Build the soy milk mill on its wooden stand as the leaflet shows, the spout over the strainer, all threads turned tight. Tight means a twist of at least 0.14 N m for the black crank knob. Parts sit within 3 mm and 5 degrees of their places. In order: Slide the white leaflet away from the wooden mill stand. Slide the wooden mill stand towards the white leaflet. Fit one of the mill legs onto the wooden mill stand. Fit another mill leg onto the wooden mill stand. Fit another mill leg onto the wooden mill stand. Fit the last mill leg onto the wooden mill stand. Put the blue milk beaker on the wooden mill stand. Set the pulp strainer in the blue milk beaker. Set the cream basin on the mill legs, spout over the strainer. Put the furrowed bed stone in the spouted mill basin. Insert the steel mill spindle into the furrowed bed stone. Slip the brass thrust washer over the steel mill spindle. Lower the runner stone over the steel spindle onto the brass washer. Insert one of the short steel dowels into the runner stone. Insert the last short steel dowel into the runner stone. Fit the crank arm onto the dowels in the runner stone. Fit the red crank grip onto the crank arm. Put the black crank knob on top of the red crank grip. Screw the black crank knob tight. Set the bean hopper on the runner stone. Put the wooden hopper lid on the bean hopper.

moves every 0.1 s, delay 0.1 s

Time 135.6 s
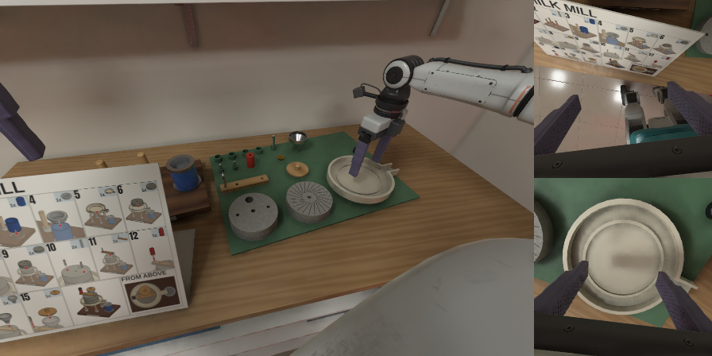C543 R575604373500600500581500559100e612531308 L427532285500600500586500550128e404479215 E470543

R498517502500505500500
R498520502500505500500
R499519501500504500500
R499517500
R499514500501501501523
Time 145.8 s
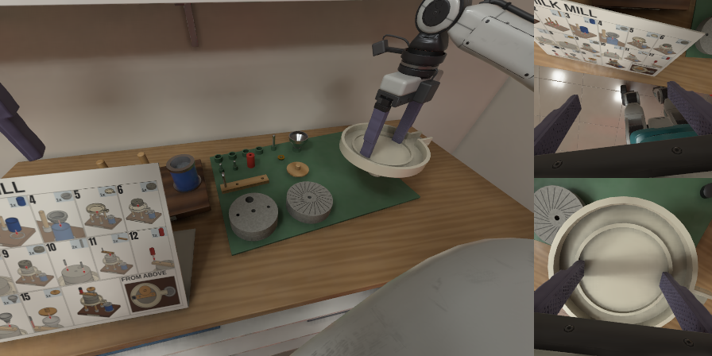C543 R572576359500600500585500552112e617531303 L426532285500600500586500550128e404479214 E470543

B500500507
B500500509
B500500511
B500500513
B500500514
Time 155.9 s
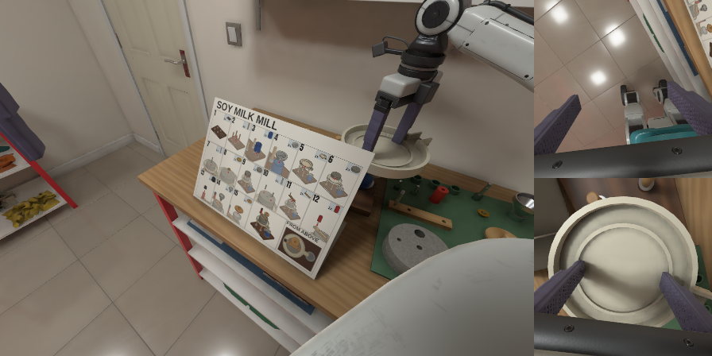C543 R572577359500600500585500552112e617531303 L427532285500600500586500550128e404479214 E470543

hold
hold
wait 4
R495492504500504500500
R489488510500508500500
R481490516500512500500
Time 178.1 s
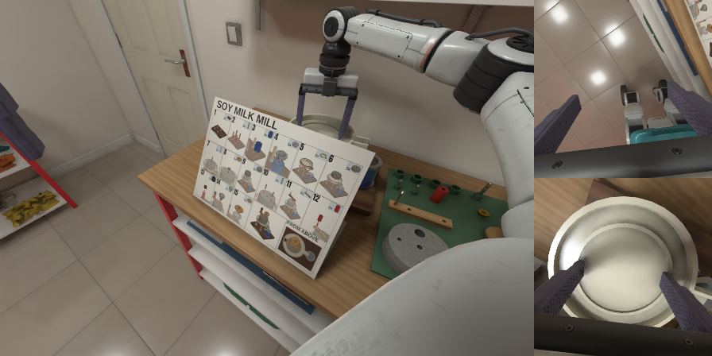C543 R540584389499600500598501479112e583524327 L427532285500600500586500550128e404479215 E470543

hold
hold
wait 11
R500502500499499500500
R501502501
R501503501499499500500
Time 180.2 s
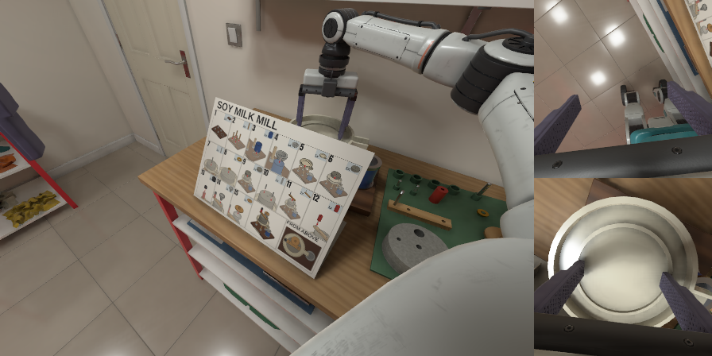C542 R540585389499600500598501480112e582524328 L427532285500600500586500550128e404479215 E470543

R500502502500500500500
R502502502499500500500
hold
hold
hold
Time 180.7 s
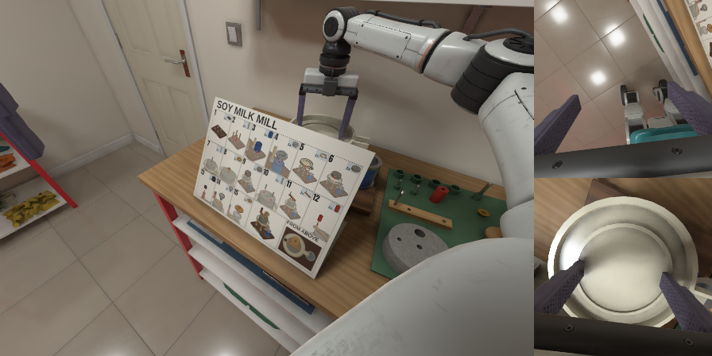C543 R540585389499600500598500479112e582524327 L427532285500600500586500550128e404479215 E470543

hold
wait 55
R501500501
R501498501
R500495501
R500494500500500500500
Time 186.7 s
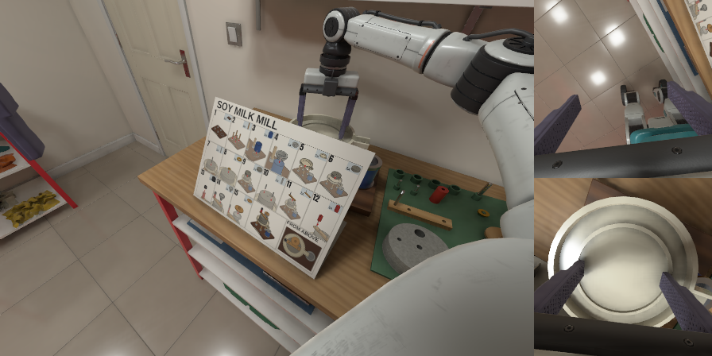C543 R540584389499600499598500479112e582524327 L427532285500600500586500550128e404479214 E470543

R499494500500503500500
R499495500500504500500
R499498500501503500500
R499501499
R500502499
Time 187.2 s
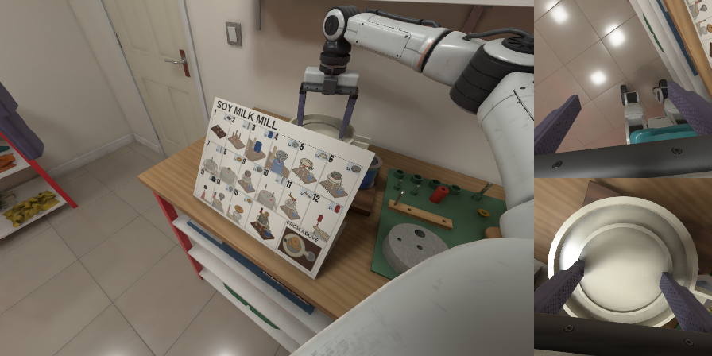C543 R540585389499600500597500475112e582525327 L427532285500600500586500550128e404479214 E470543

R500502499
R500502499
R500503499
R500503499
R500503500
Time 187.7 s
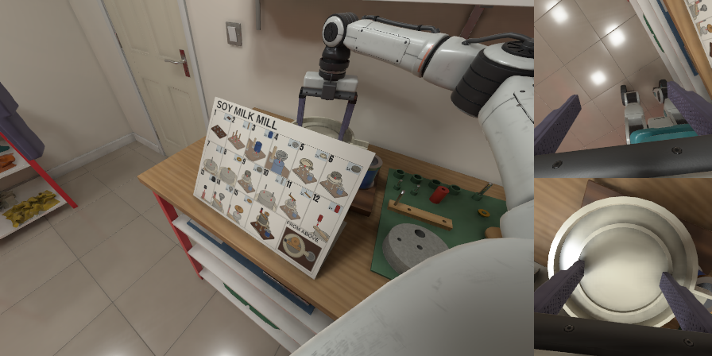C543 R540587389499600499597501475112e583526327 L427532285500600500586500550128e404479214 E470543

R500505500
R500505501
hold
hold
hold
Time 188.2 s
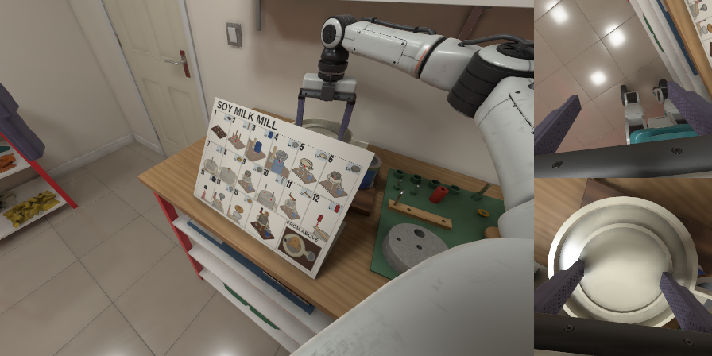C543 R540588389500600499597500475112e582526328 L427532285500600500586500550128e404479215 E470543

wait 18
R501505500500500500490
R501505500500500500490
R501505500500500500490
hold
hold
hold
hold
hold
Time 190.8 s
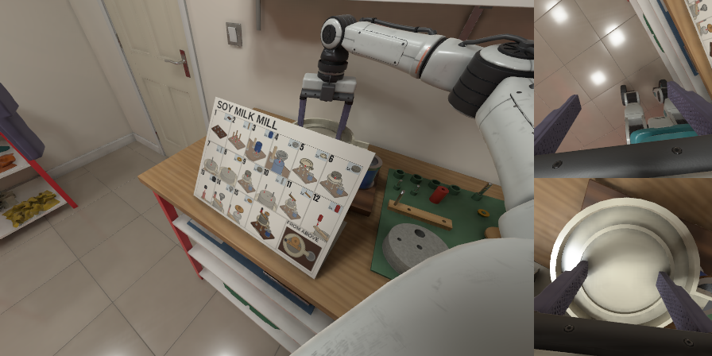C543 R540588389500600500597500475101e582526328 L427532285500600500586500550128e404479215 E470543

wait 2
R503493498
R505481494500500500505
R511476481500501500500
R518479467500501500517e534495484
R524484459500502500500e542497477
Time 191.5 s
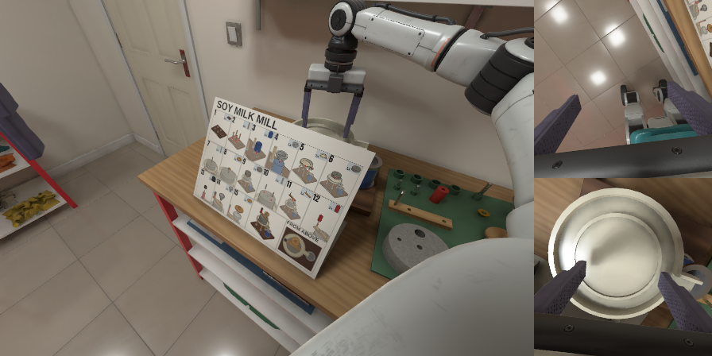C543 R543580383500600500597500475116e586524325 L427532285500600500586500550128e404479215 E470543

R526488455499502500509
R527490453
R527491452498502500500
R526498453
R524505457499502500500
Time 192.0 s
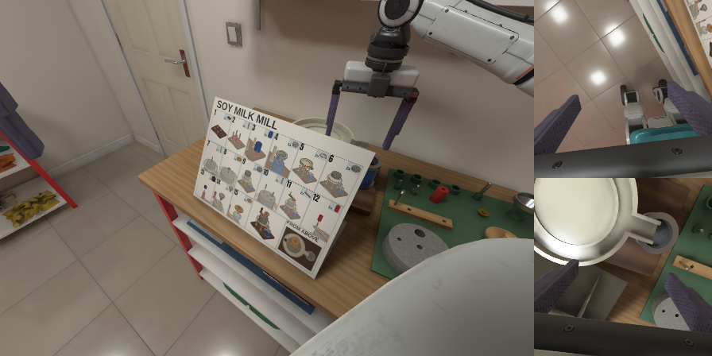C543 R557574359500600500596501471128e608527311 L427532285500600500586500550128e404479215 E470543

R517514469
R510520483
R504516493
hold
hold
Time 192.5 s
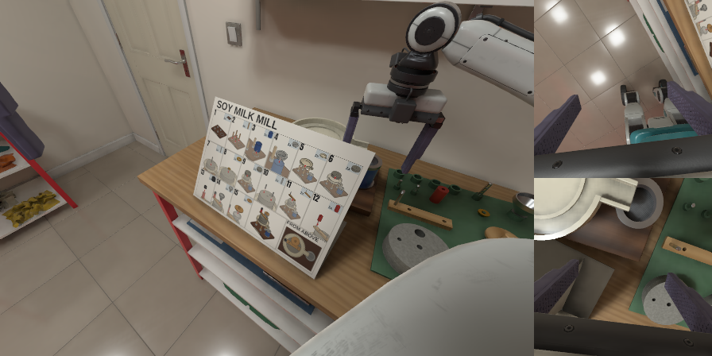C543 R564580348500600500595500470128e619534301 L427532285500600500586500550128e404479215 E470543

hold
B500500496
B500500486
B500500472
R502500499 B500500458
L501500501 B500500446
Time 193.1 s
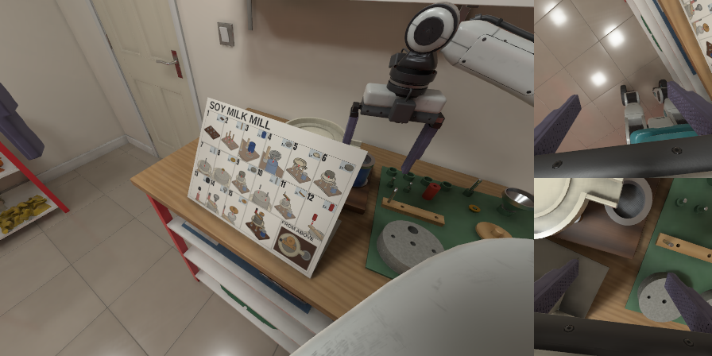C543 R564580348500600499595500470128e621534299 L427532285500600500586500550128e404479217 E470543

L501500501 B500500437
B500500431
R501500500 L501500500 B500500429
B500500429
B500500433
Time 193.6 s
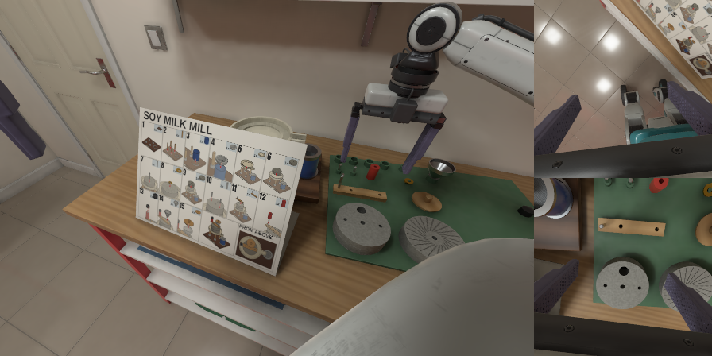C543 R565580348500600500595500470128e621534297 L427532285500600500586500550128e405479218 E470543

B500500441
R499500500 B500500451
B500500463
R499500500 B500500477
R499500500 L499500499
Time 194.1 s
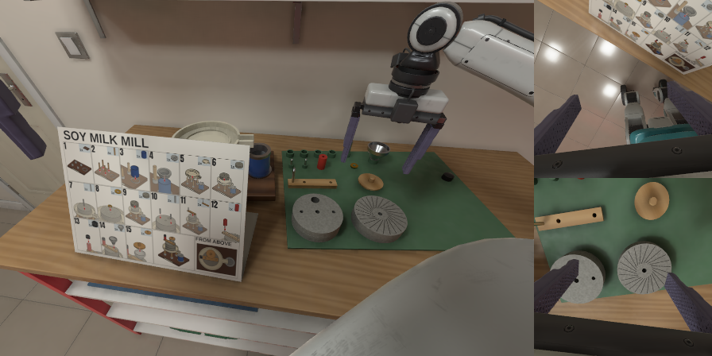C543 R564580348499600500595500470128e619534300 L427532285500600500586501550128e404479215 E470543

R498500500 L498500499
hold
hold
hold
R502504492
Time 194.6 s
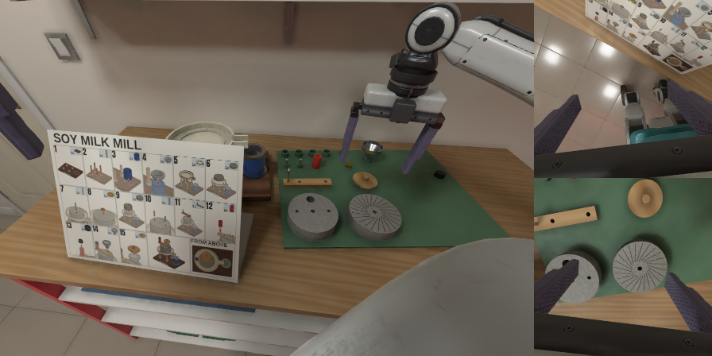C543 R564580348500600500595500470128e619534301 L426532285500600500586500550128e404479215 E470543

R504509483500501500500
R507522476
R509534472500502500500
R509541471
R507541472500501500500
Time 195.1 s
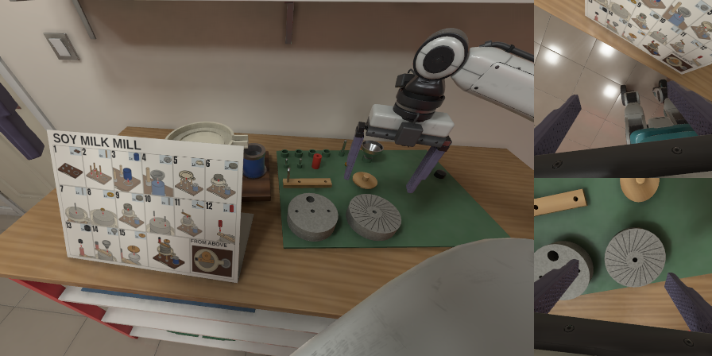C543 R567589338500600500595500468128e624538292 L426532285500600500586500550128e404479215 E470543

R505536478500501500500
R504528486e506507484
R502515494
hold
hold
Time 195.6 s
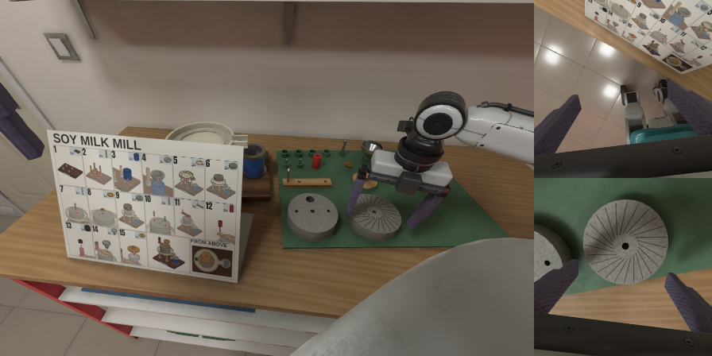C543 R569606328500600500594500467128e629543282 L426532285500600500586500550128e404479215 E470543

hold
R500510501
R499520501
R499522501
R500519501
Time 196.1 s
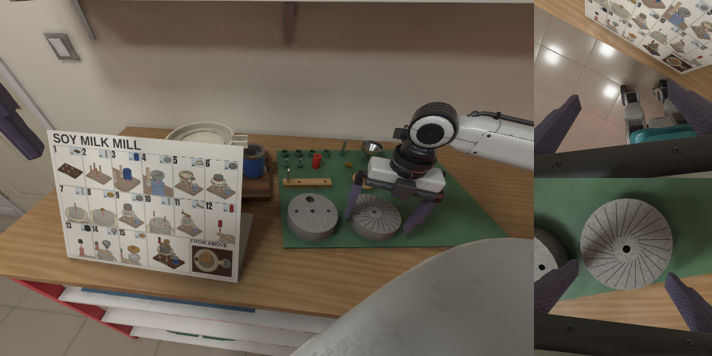C543 R569613329500600500594500467128e628542283 L426532285500600500586500550128e404479215 E470543

R501516502
R501512504
R502507506
R503504507
R502501505
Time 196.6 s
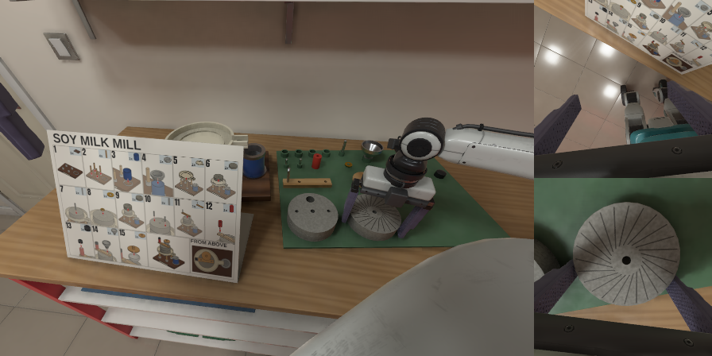C543 R570619331500600500594500467128e628541284 L426532285500600500586500550128e404479215 E470543

R500500502
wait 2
R500500500500500500460
R500500500500500500460
R500500500500500500460
hold
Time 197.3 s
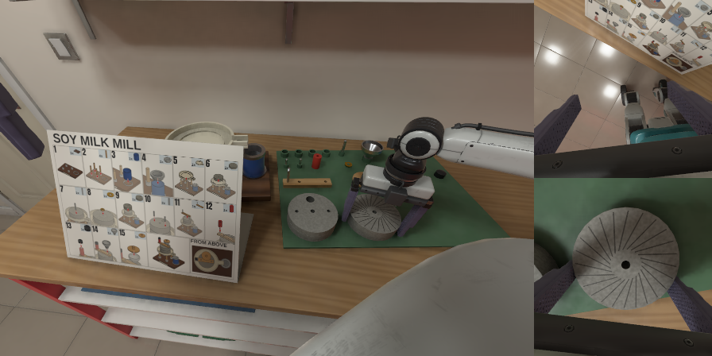C543 R570619331500600500594500467127e628541284 L426532285500600500586500550128e404479215 E470543

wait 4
R500497500
R500494500
R500491500
R499489501
R499491501
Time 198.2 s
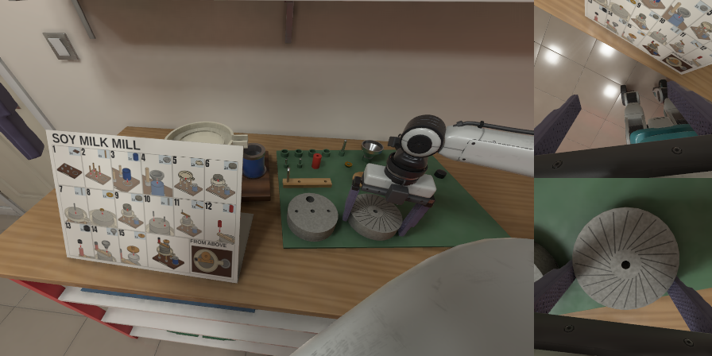C543 R570617331500600499594500467127e628541284 L426532285500600500586500550128e404479214 E470543

R499491501
hold
R500494500502500500500
hold
hold
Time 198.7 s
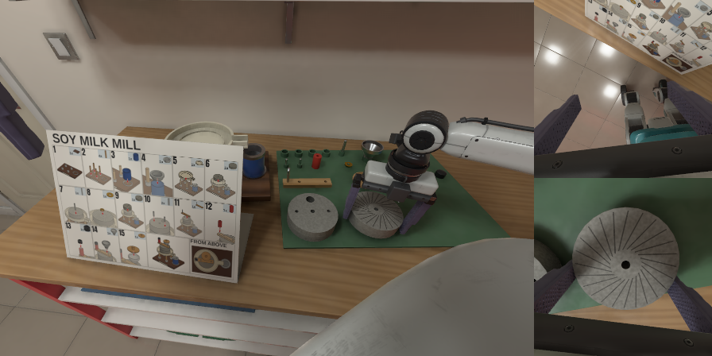C543 R570616331500600499594500467127e628541284 L426532285500600500586500550128e404479214 E470543

hold
hold
R499496500
hold
R499496500
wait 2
R498483503502498499500
R496470507502495499500
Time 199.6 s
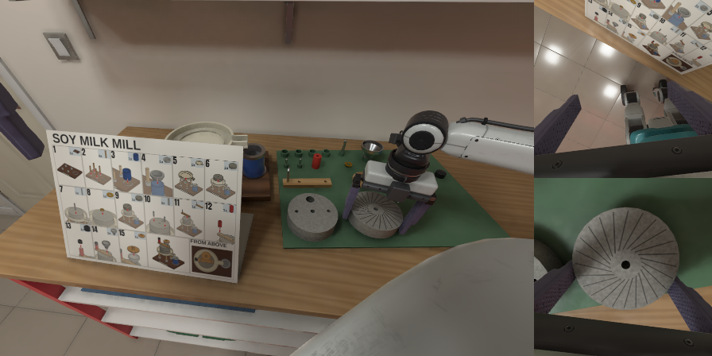C543 R570614332500600500595500468127e628541284 L426532285500600500586500550128e404479214 E470543

R494461513501492500500
R492459517501491500500
R491458520501490500500
R491458520501489499500
R491458520502489499500
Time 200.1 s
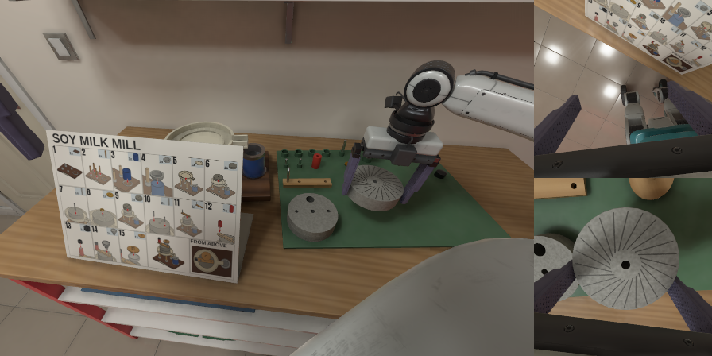C543 R566596340500600499599500483127e624539291 L426532285500600500586500550128e404479214 E470543

R490458520502489500500
R491460519501490500500
R491463519501490500500
R492473516502491500500
R494484512502494500500e491491509
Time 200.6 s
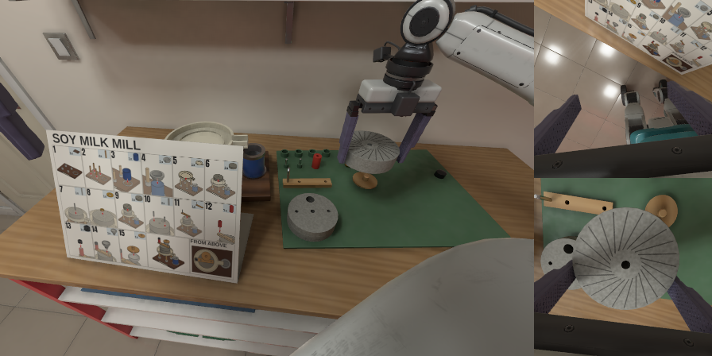C543 R561576351500600499600500505127e615532305 L426532285500600500586500550128e404479214 E470543

R497492507502497500500e496494504
Re499496500
hold
hold
hold
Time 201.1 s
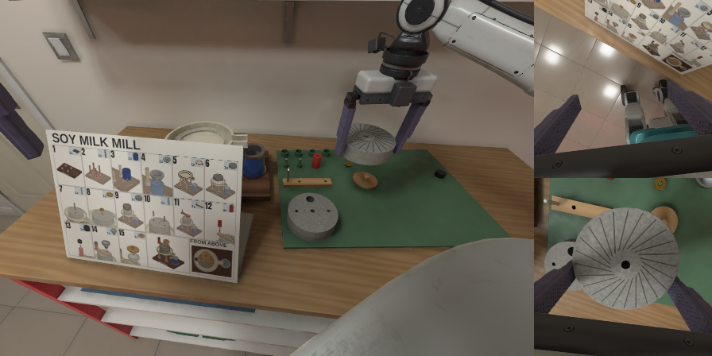C543 R560575353500600500600500508127e614530306 L426532285500600500586500550128e404479214 E470543

B500500501
B500500509
B500500523
R498495499 L498500498 B500500539
R497495500 B500500553
R497495500 B500500563
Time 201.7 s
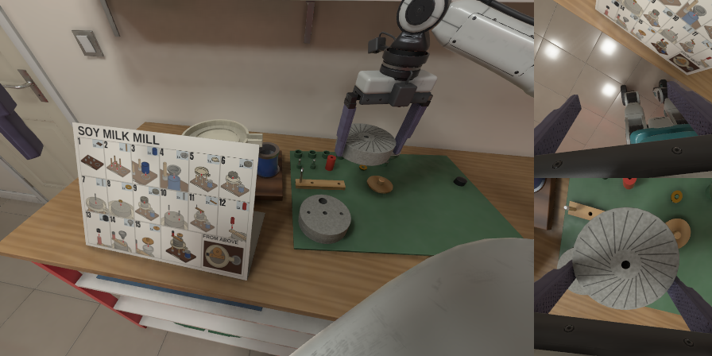C543 R560575353500600500600500508127e614530306 L426532285500600500586500550128e404479214 E470543

B500500568
B500500569
B500500565
B500500557
B500500546
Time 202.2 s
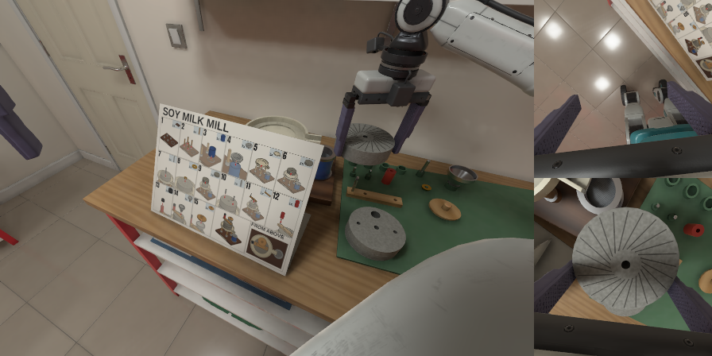C543 R560575353500600500600500508127e614530306 L426532285500600500586500550128e404479214 E470543

B500500532
R501496499 B500500516
R502496499 L501500500
hold
hold
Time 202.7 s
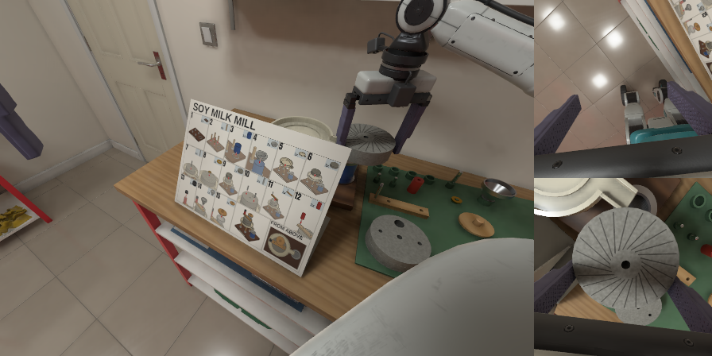C543 R560575353500600500600500508127e614530306 L426532285500600500586500550128e404479214 E470543

hold
hold
hold
hold
R494491505501496500500
R488487511501492500500
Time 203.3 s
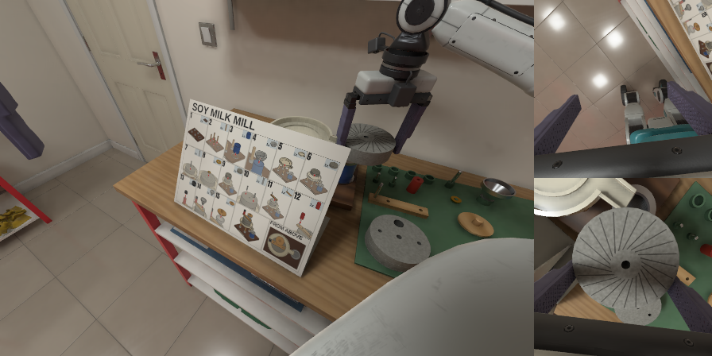C543 R560575353500600500600500508127e614530305 L426532285500600500586500550128e404479214 E470543

R482489518501488500500
R478495523502485500500
R475498526502484500500
R475499526502484500500
R475500526502483500500
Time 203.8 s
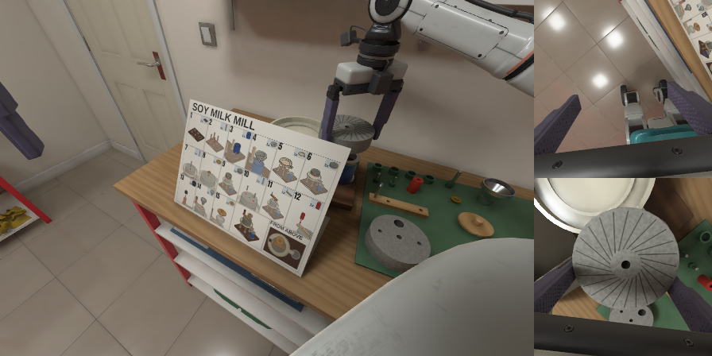C543 R549573364500600499594500534127e601524316 L426532285500600500586500550128e404479214 E470543

R475500526502483500500e472492517
R475500526502483500500e470491516
R475501526502484501500e470494515
R476502526502484501500e468496515
R477503525502484501500e468500514
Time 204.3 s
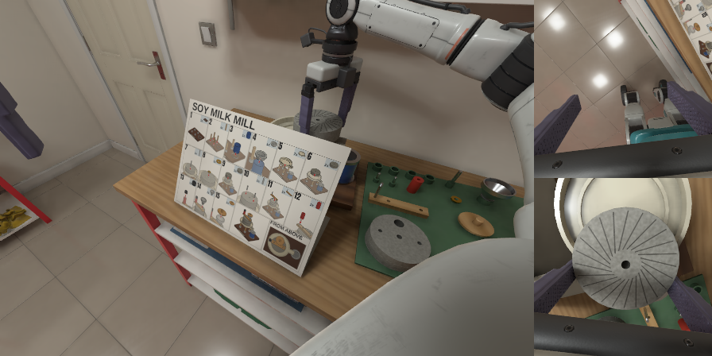C543 R536576379500600499579500562127e584521325 L426532285500600500586500550128e404479214 E470543

R482506519502488500500e476502509
R487508513502492500500e483502506
R494504507502496501500e493501503
Re499499500
hold
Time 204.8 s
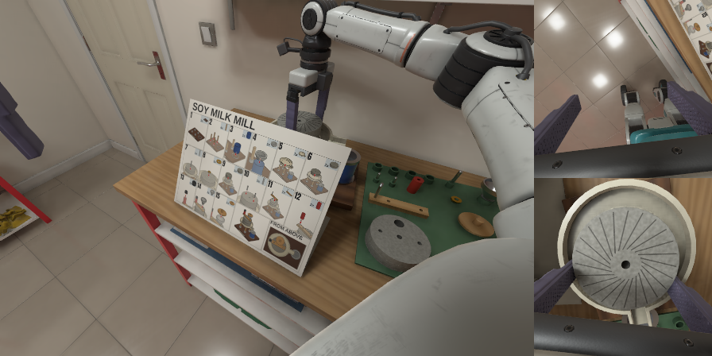C543 R528581386501600500567499574127e575523328 L426532285500600500586500550128e404479214 E470543

R501494499501500501500
hold
hold
R499497499
R500500499
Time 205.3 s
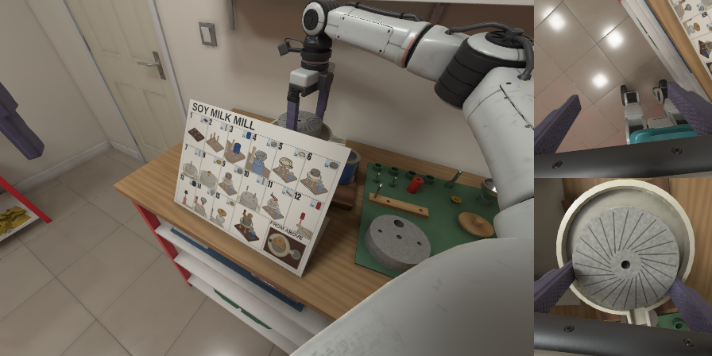C543 R529581386500600500567499574127e576523328 L426532285500600500586500550128e404479214 E470543

R500501499
R500501500
R500501500
R500501499
R500501499
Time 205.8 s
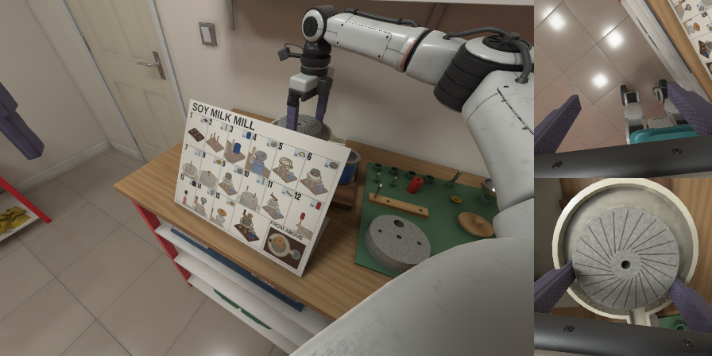C543 R529585386501600500567499574127e577524328 L426532285500600500586500550128e404479214 E470543

R499501499
R499501499
R500501500501500501500
R500502500
hold
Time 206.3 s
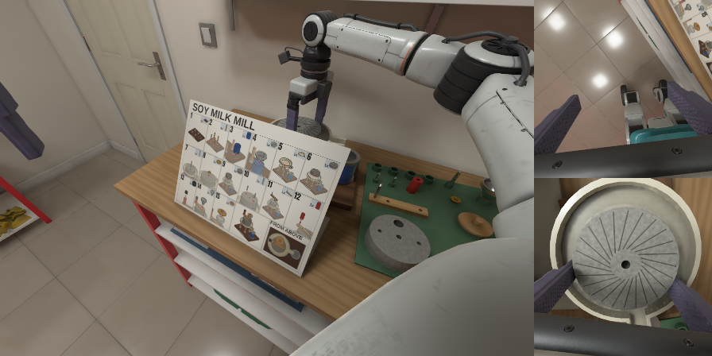C543 R529586387500600501567500574127e577525329 L426532285500600500586500550128e404479215 E470543

hold
R500504500499500500510
R500502500
hold
hold
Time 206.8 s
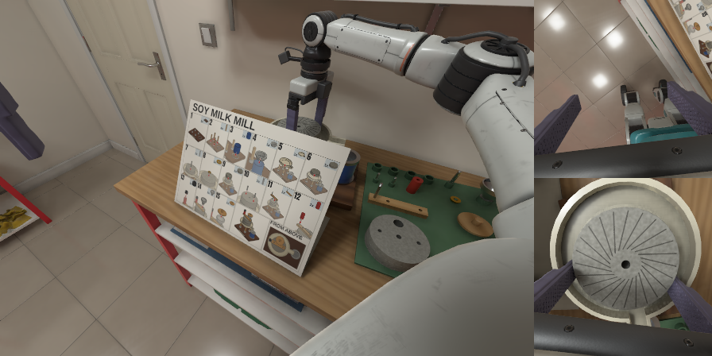C543 R529586387499600501567500574128e577525329 L426532285500600500586500550128e404479215 E470543

hold
hold
hold
hold
R504490495
R509480491
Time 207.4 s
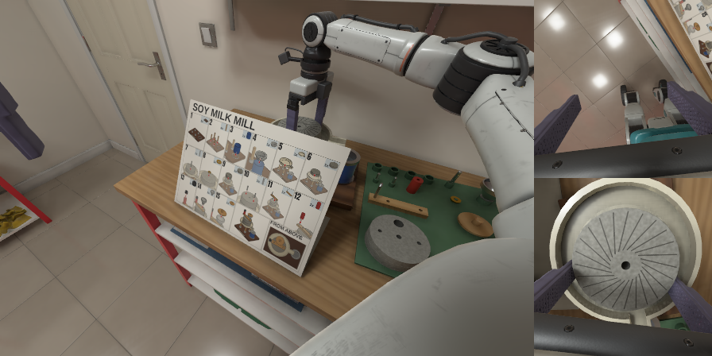C543 R529585386500600500567500574128e578525328 L426532285500600500586500550128e404479214 E470543

R512474487500504500500e516488492
R515476482500509500494
R523487473500515500500
R532498464500520500478
R538505462500522500500
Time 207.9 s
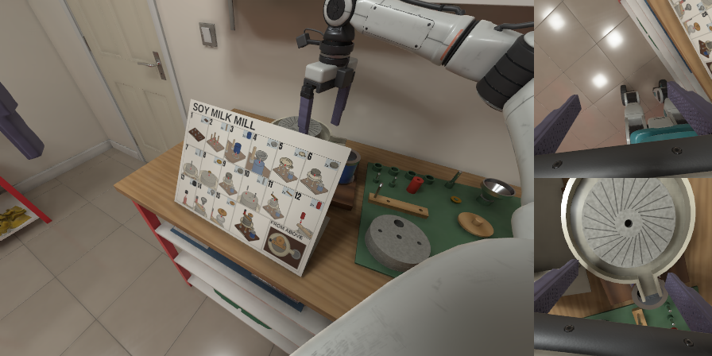C543 R541576373500600501581499558118e594523321 L426532285500600500586500550128e404479215 E470543

R540508463499523500471
R542510466499523500500
R545511469500523501483
R548511473500523501500
R550511477500523500484
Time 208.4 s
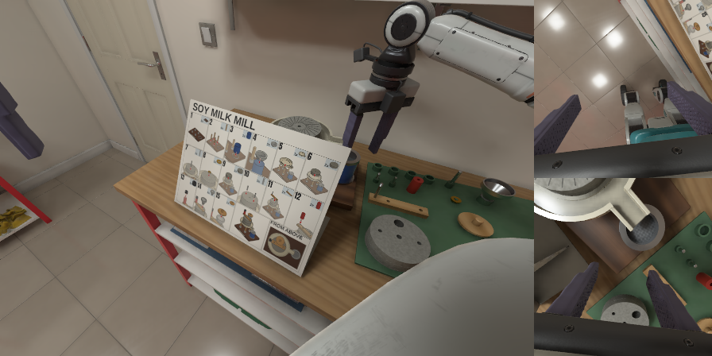C543 R562581357499600503597500523072e613531307 L426532285500600500586500550128e404479215 E470543

R551511483501522500500
R552512488501522500484
R554512493502523499500e516519466
R555511498503523498489e512518471
R554511504504522498500e508515476
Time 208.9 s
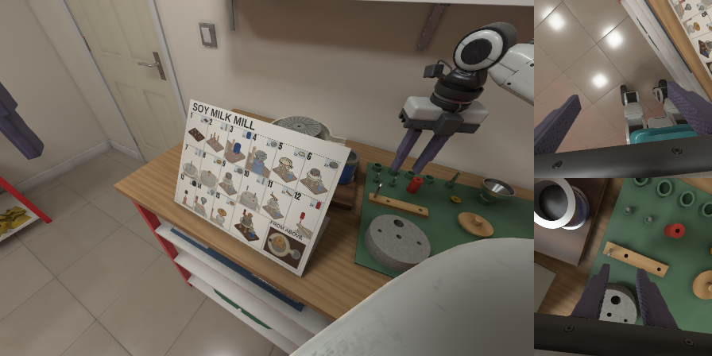C543 R590587350501600507598501480030e627541287 L426532285500600500586500550128e404479215 E470543

R555511508504522498500
R554510513505523497500
R554510516506523496500
R553509520506522495500
R553509522507523494500e499500504
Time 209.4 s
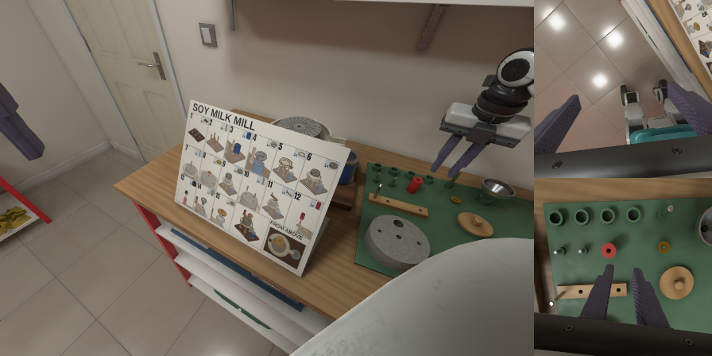C543 R623593358511599514578500438028e630546277 L426532285500600500586500550128e404479215 E470543

R551509525507523492500e498498507
R548508525507521492500e497494511
R539508522506517492500e496495513
R528508517505512493500
R514504510503506496500
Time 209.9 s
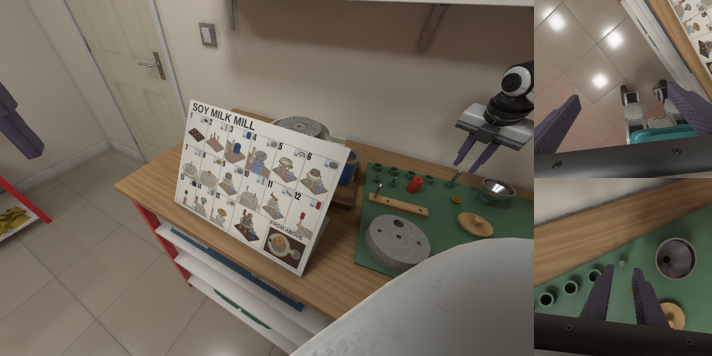C543 R645598368527595517553500415028e628544282 L426532285500600500586500550128e404479215 E470543

hold
hold
R500500501
hold
R499502500
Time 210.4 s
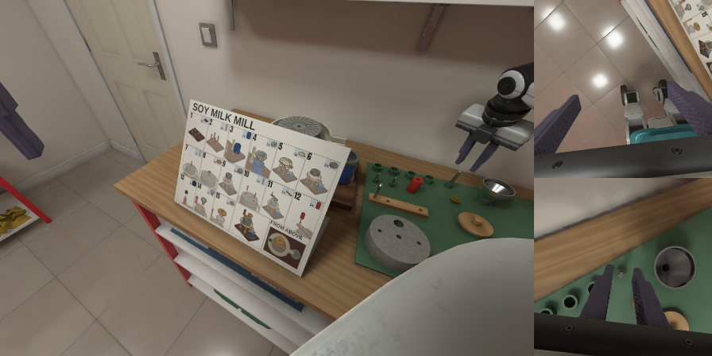C543 R647598370529594518550500414028e628543283 L426532285500600500586500550128e404479215 E470543

R499508501
R500515501
R500517501
R500517501
R500516500
